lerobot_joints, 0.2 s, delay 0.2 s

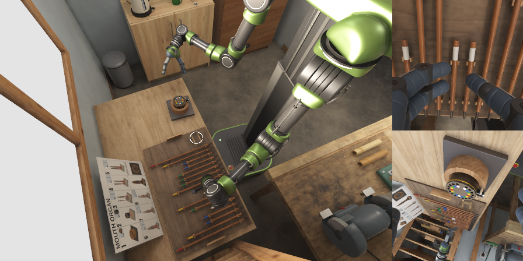R joints 51 5 91 72 -93 132, 449 -388 961, 18 65 -73, -91 -18 -38, 126, tips 0 -75 146, 12 74 147, -12 74 147. L joints 27 5 90 39 -108 76, 455 340 866, -1 0 -100, 9 -100 0, 17, tips 0 18 145, 12 -16 147, -12 -16 147. Torso joints 724. Base. Camera 559 502 1911, -12 -43 -90, -96 28 0
{"right_j1.pos": 51.2, "right_j2.pos": 5.4, "right_j3.pos": 91.2, "right_j4.pos": 71.9, "right_j5.pos": -93.4, "right_j6.pos": 132.0, "right_grip.pos": 100, "right_thumb_x.pos": 0.0, "right_thumb_y.pos": -74.9, "right_thumb_z.pos": 145.6, "right_index_x.pos": 11.5, "right_index_y.pos": 73.6, "right_index_z.pos": 146.7, "right_middle_x.pos": -11.5, "right_middle_y.pos": 73.6, "right_middle_z.pos": 146.7, "left_j1.pos": 27.3, "left_j2.pos": 5.0, "left_j3.pos": 90.4, "left_j4.pos": 38.8, "left_j5.pos": -108.5, "left_j6.pos": 76.2, "left_grip.pos": 13, "left_thumb_x.pos": 0.0, "left_thumb_y.pos": 17.6, "left_thumb_z.pos": 145.1, "left_index_x.pos": 11.5, "left_index_y.pos": -16.4, "left_index_z.pos": 146.7, "left_middle_x.pos": -11.5, "left_middle_y.pos": -16.4, "left_middle_z.pos": 146.7, "t1.pos": 723.7, "forward.pos": 0.0, "left.pos": 0.0, "turn_left.pos": 0.0}

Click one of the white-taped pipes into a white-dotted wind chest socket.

{"right_j1.pos": 51.2, "right_j2.pos": 5.4, "right_j3.pos": 92.4, "right_j4.pos": 72.0, "right_j5.pos": -93.8, "right_j6.pos": 133.0, "right_grip.pos": 100, "right_thumb_x.pos": 0.0, "right_thumb_y.pos": -74.8, "right_thumb_z.pos": 145.6, "right_index_x.pos": 11.5, "right_index_y.pos": 73.6, "right_index_z.pos": 146.8, "right_middle_x.pos": -11.5, "right_middle_y.pos": 73.6, "right_middle_z.pos": 146.8, "left_j1.pos": 27.2, "left_j2.pos": 4.9, "left_j3.pos": 91.7, "left_j4.pos": 39.0, "left_j5.pos": -109.3, "left_j6.pos": 77.0, "left_grip.pos": 14, "left_thumb_x.pos": 0.0, "left_thumb_y.pos": 17.8, "left_thumb_z.pos": 145.2, "left_index_x.pos": 11.5, "left_index_y.pos": -16.8, "left_index_z.pos": 146.8, "left_middle_x.pos": -11.5, "left_middle_y.pos": -16.8, "left_middle_z.pos": 146.8, "t1.pos": 692.5, "forward.pos": -0.1, "left.pos": 0.0, "turn_left.pos": 0.0}
